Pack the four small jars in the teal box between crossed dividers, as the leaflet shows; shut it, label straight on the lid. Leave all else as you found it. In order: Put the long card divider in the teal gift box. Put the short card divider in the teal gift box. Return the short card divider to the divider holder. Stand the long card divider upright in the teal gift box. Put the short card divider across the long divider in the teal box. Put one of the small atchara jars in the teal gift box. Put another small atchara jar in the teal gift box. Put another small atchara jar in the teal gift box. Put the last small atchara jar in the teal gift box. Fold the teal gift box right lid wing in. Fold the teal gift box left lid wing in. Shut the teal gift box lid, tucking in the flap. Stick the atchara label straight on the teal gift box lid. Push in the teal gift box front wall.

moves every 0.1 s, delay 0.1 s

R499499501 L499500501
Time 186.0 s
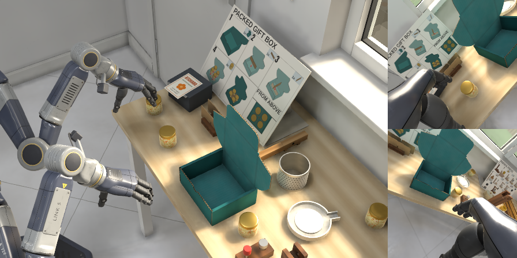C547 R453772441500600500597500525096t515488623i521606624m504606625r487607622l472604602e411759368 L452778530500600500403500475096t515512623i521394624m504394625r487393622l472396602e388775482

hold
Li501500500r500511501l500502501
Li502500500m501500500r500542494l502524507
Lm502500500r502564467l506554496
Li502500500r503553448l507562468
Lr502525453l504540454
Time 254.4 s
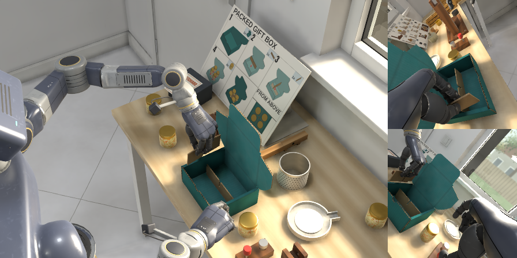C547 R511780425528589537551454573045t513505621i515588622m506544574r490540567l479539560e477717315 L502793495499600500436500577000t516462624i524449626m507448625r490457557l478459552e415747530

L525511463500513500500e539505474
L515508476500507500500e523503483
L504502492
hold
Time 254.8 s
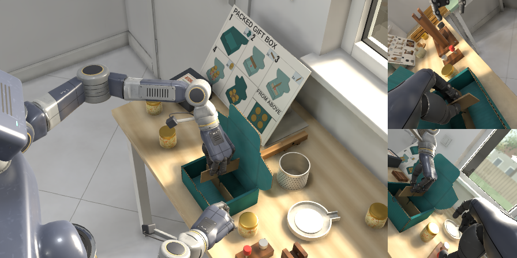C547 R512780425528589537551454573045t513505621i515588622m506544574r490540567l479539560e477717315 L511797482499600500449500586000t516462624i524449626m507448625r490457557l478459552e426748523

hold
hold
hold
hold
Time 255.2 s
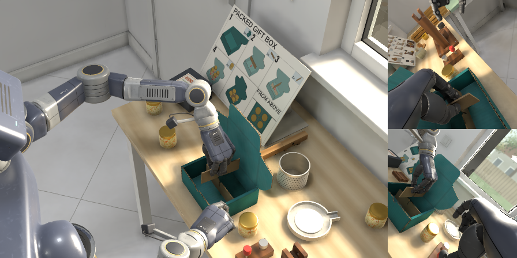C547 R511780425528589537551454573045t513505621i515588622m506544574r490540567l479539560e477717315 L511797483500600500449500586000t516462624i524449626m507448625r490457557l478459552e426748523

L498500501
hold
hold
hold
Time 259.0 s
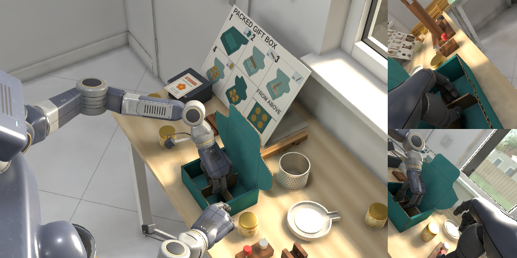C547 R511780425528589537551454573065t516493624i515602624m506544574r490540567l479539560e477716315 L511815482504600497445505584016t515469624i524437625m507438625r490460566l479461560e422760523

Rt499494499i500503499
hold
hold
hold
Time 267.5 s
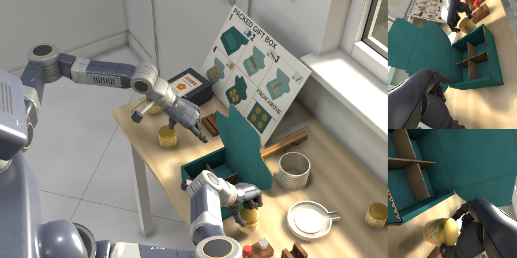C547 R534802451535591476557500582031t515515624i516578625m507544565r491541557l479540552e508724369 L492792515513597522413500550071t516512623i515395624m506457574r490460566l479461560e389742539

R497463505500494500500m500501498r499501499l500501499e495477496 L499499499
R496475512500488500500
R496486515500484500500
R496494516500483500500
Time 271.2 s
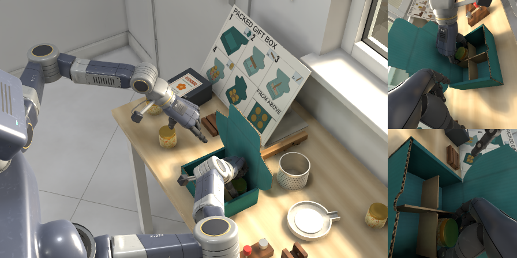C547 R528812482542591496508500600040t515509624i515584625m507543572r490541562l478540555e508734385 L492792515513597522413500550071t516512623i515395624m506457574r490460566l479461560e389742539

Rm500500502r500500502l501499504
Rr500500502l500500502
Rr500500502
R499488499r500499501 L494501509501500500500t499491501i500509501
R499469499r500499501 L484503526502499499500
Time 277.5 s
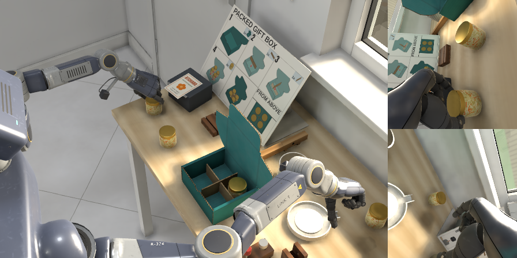C547 R594784437527591467577500564051t515501624i515592625m507543574r490540566l479539559e509731377 L460812573518591538409500542031t515485624i515421625m506456567r491460559l479460554e360760532

L502450495e500473508
L506453489m500500497l500499498e502471508
L515467476e508479507
L525482463m500499498r500499499l500499499e513486506
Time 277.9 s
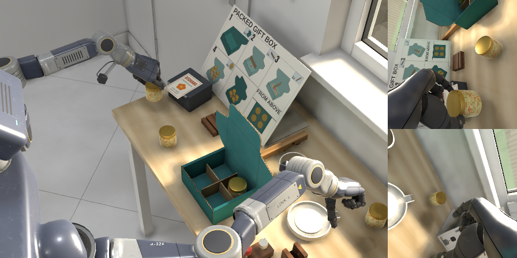C547 R594784437527591467577500564051t515501624i515592625m507543574r490540566l479539559e509731377 L462792570518591538409500542031t515485624i515421625m506456564r490459557l479459552e359750535

L530492457e517489506
L530497456e520490506
L529499455m500499500r500498499e525490506
L529498455e528492505
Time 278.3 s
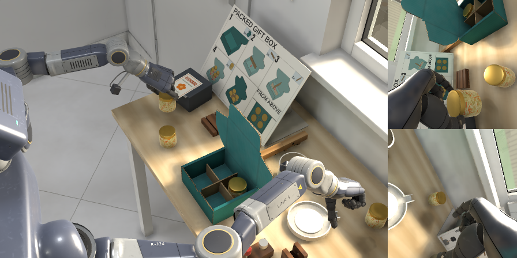C547 R594784437527591467577500564051t515501624i515592625m507543574r490540566l479539559e509731377 L476790552518591538409500542031t515485624i515421625m506455563r490459556l478458551e366745537

L529498455e532493504
L529499455e534491503
L530499455e538493501
L530498456e539495499
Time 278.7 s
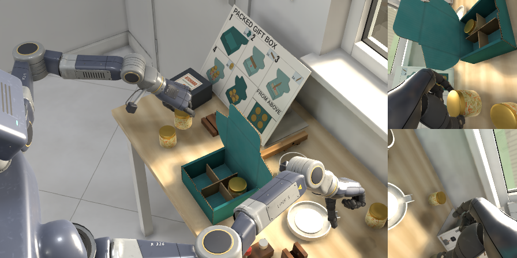C547 R594784437527591467577500564051t515501624i515592625m507543574r490540566l479539559e509731377 L491789531518591538409500542032t515485624i515421625m506455563r490457556l478458551e383740539

L529499456e541499496
L529498456e543499493
L531499456e547499489
L532501458e546501486
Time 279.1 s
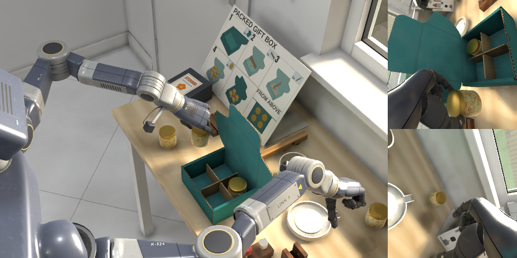C547 R594784437527591467577500564051t515501624i515592625m507543574r490540566l479539559e509731377 L505790512517591538409500542032t515485624i515421625m506455563r490457556l478458551e402739537

L534503461e546503482
L534504465500500499500e543502480
L521503478
hold
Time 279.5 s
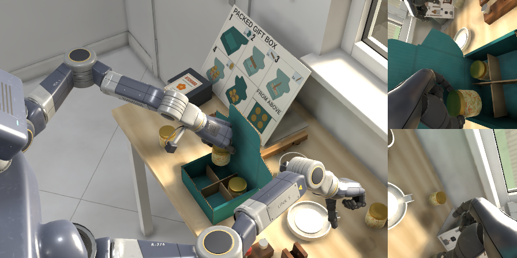C547 R595784436527591467577500564051t515501624i515592625m507543574r490540566l479539559e509731377 L518792497517591538409500542032t515485624i515421625m506455563r490457556l478458551e418739529

L498498501
hold
hold
hold
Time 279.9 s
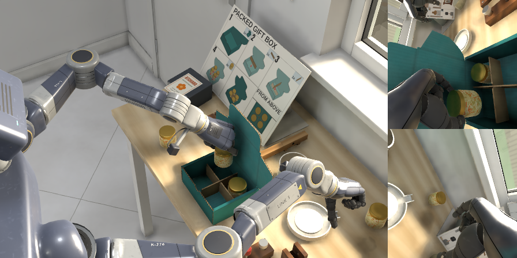C547 R594784437527591467577500564051t515501624i515592625m507543574r490540566l479539559e509731377 L518791498518591538409500542032t515485624i515421625m506455563r490457556l478458551e418739529

L499500500
L499500501
hold
hold
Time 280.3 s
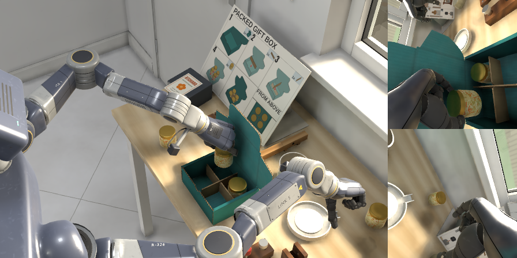C547 R595784436527591467577500564051t515501624i515592625m507543574r490540566l479539559e509731377 L518792498518591538409500542032t515485624i515421625m506455563r490457556l478458551e418740530

hold
L498510500
L498522500
L499529500
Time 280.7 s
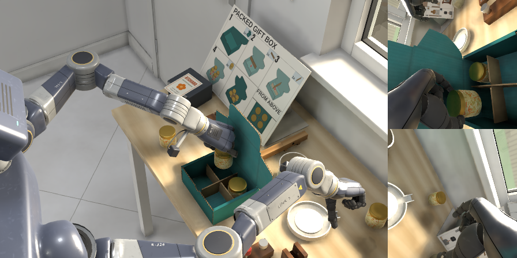C547 R595784436527591467577500564051t515501624i515592625m507543574r490540566l479539559e509731377 L518797498518591538409500542032t515485624i515421625m506455563r490457556l478458551e418743529

L499529499e503516496
L499527499e503513496
L499523499e502514496
L498517499e501511497
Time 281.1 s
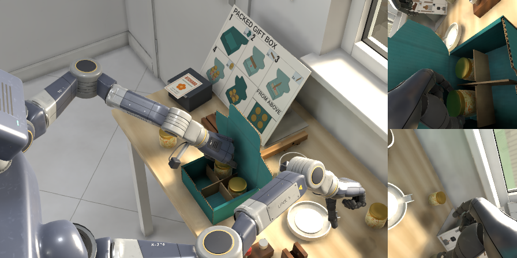C547 R595784437527591467577500564051t515501624i515592625m507543574r490540566l479539559e509731377 L518808498518591538409500542032t515485624i515421625m506455563r490457556l478458551e418748528

L498511500t501487498i501514498e501506498
Lt500495500i500505500
L499500499t500501500i500499500
Lt500502500i500498500
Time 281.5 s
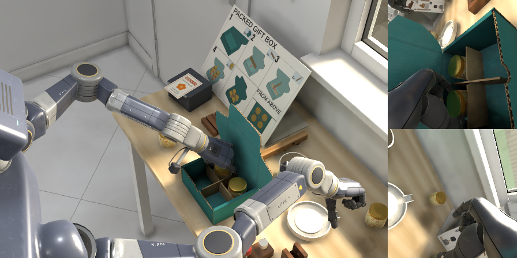C547 R594784436527591467577500564051t515501624i515592625m507543574r490540566l479539559e509731377 L518812498518591538409500542033t515486624i515420625m506455563r490457556l478458551e418751528

Lt500503500i500497500
Lt500504500i500496500
Li500497500
Lm500501503r500502502l500501502
Lm500500506r500501504l501503503
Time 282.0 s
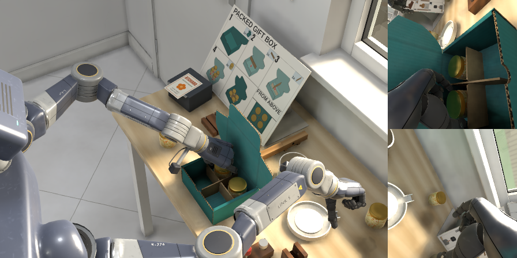C547 R595784436527591467577500564051t515501624i515592625m507543574r490540566l479539559e509731377 L518812498518591538409500542040t515490624i515416625m506455563r490458556l478458551e418751528

Lm500500506r500503505l501502505
Lm500500506r500501506l500501503
Lm500501505l500500502
Lm500501504r500500504l500500502
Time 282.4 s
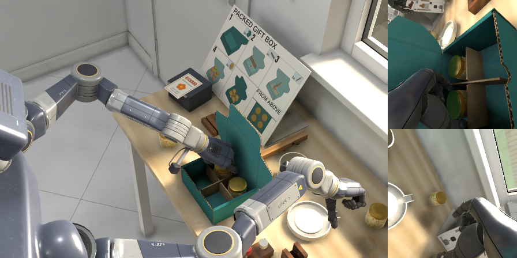C547 R595784436527591467577500564051t515501624i515592625m507543574r490540566l479539559e509731377 L518812498518591538409500542040t515491624i515416625m506455570r490460562l478461556e418751528

L499496500m500501503
L499478500r500500502
L496461502l500500502
L484463512r500500501e486480511
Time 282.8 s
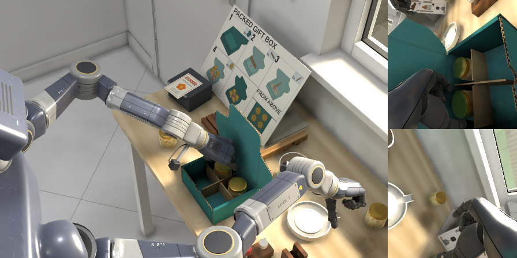C547 R595784437527591467577500564051t515501624i515592625m507543574r490540566l479539559e509731377 L518806498518591538409500542040t515491624i515416625m506457574r490460565l478461557e418749528

L472475523t500504500i500496500e470485517
L463487531t500508500i500492500l501500501e461490518
L459497534
L458502534
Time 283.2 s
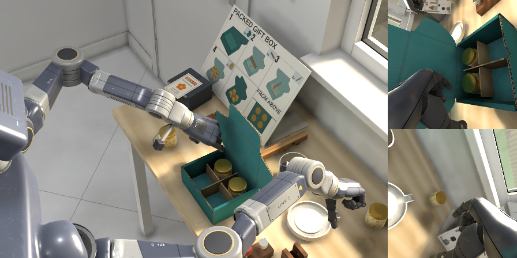C547 R594784436527591467577500564051t515501624i515592625m507543574r490540566l479539559e509731377 L505797509518590538409500542047t515496624i515411625m506457574r490460566l479461559e406742535

L457503533
L457503534e450496506
L458503534
L458503534
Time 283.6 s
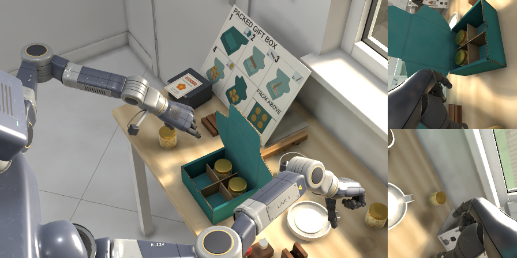C547 R594784437527591467577500564051t515501624i515592625m507543574r490540566l479539559e509731377 L485798526518591538409501542051t515499624i515408625m506457574r490460566l479461559e378742539

L461503531
L475501519
hold
hold
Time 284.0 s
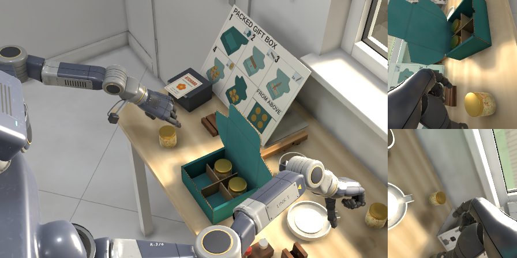C547 R594784437527591467577500564051t515501624i515592625m507543574r490540566l479539559e509731377 L474799534519591538409501542052t515499624i515408625m506457574r490460566l479461559e365743537

L501500499
L500502500t500495500i500505500e503497501
L499516501i500504500
L500529501t500490501i500510501m500500498r500500498l500500498
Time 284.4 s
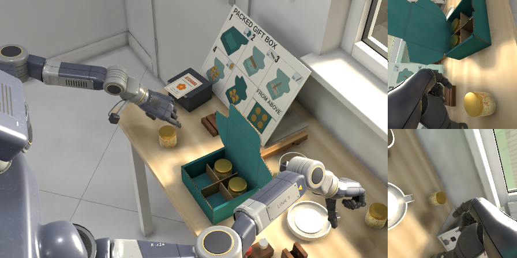C547 R594784437527591467577500564051t515501624i515592625m507543574r490540566l479539559e509731377 L474802535518591538409500542047t515496624i515412625m506457574r490460566l479461559e366743538

L500531500t500498500i500503500m500499500r499500500l500500501
L500525500t500492500i500508500m500500499r500500499l500500499
L499514499t500502500i500497500m500500501r500500501l500500501
Li500497500
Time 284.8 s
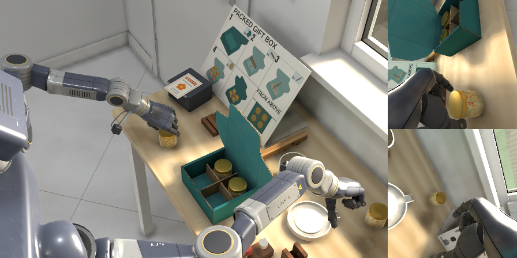C547 R594784437527591467577500564051t515501624i515592625m507543574r490540566l479539559e509731377 L474813535518591538409500542037t515489625i515418626m506456573r490460565l479461559e366750537

hold
Lt500497500i500503500
Lt500497500i500504500
hold
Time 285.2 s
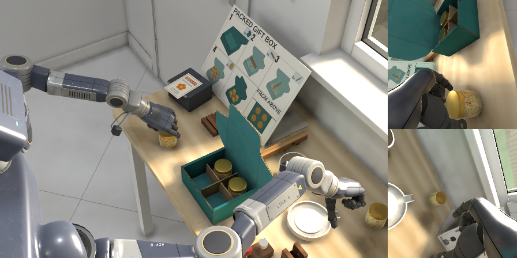C547 R594784437527591467577500564051t515501624i515592625m507543574r490540566l479539559e509731377 L474813535518591538409500542039t515490625i515417626m506456574r490460566l479461559e366750537

Lt500497500i500504500
Li500504500
Lt500497500i500505500
Lt500497500i500505500
Lt500497500i500500499
Li500504499
Lt501490499i501511499m500500498r500499498l500500498
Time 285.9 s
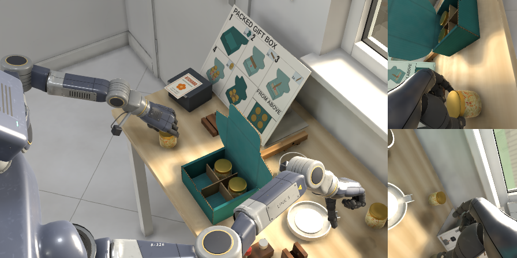C547 R594784437527591467577500564051t515501624i515592625m507543574r490540566l479539559e509731377 L474813535518591538409500542034t515487625i515421625m506456574r490460566l479461559e366750537

Lt501484498i502518498m500500497r500500497
Lt501483497i502518497m500500497l501500497
Lt501482497i502519496m500500497r500500497
Lm500500497r500500497l501499498
Lt501481497m500500497l501499498
Lm500500497r500500497l500500498
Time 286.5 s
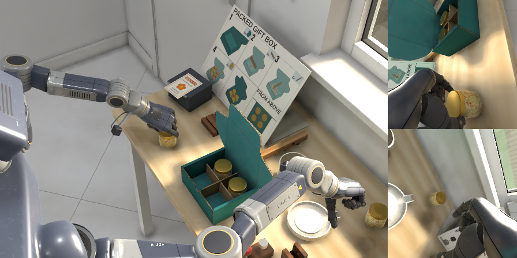C547 R594784437527591467577500564051t515501624i515592625m507543574r490540566l479539559e509731377 L474813535518591538409500542032t515486624i515423625m506456569r490460561l479460556e366750537

Lm500500497l500500498
hold
Lt501482497m500500497r500499497l500499498
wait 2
Lt501481497m500499498r499499499l500499499
hold
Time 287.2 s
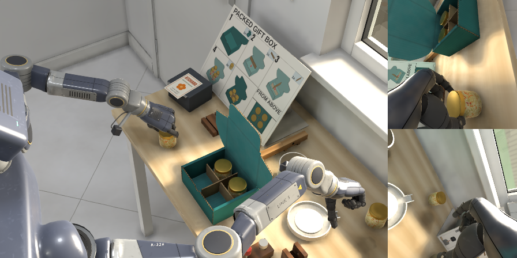C547 R594784437527591467577500564051t515501624i515592625m507543574r490540566l479539559e509731377 L474813535518591538409500542032t515486624i515423625m506456563r490459557l478459552e366750537

hold
L500479499r500498499e502484503
L500460499
L501453496
L503457491
